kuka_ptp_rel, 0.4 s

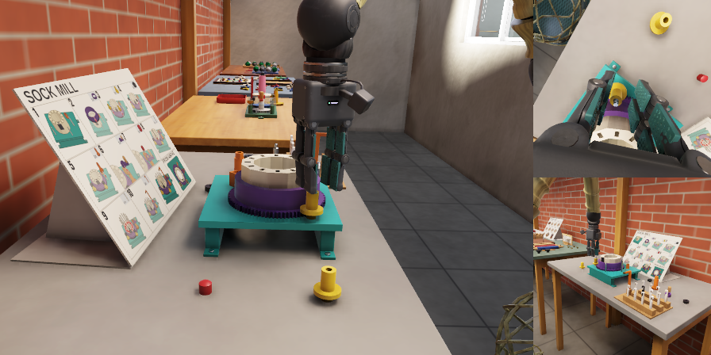R joints 147 -2 35 114 -26 -41 118, 596 73 138, -1 1 -100, 91 41 0, 31. Torso joints 545. Base. Camera 657 751 346, 3 -95 -30, -100 -4 3

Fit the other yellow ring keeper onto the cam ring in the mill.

PTP_REL {A1 -3.46, A2 -4.53, A3 5.86, A4 -4.24, A5 -2.44, A6 -1.19, A7 -5.48}
GRIP(46.0)
